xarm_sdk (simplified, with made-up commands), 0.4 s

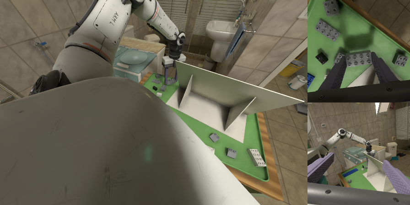R 436 -207 448, -3 100 -7, 94 1 -34, 128. L 501 488 58, 0 -1 -100, 97 -24 0, 63. Base. Head 59 50. Camera 110 66 499, 33 55 -77, 86 -52 0
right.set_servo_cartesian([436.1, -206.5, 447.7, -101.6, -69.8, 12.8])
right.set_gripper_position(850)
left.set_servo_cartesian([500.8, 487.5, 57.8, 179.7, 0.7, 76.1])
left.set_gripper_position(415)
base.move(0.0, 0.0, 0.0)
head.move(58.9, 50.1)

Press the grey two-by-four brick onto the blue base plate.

right.set_servo_cartesian([435.5, -206.4, 447.9, -101.7, -69.9, 13.0])
left.set_servo_cartesian([404.1, 483.0, 99.4, 179.8, 2.8, 88.1])
left.set_gripper_position(350)
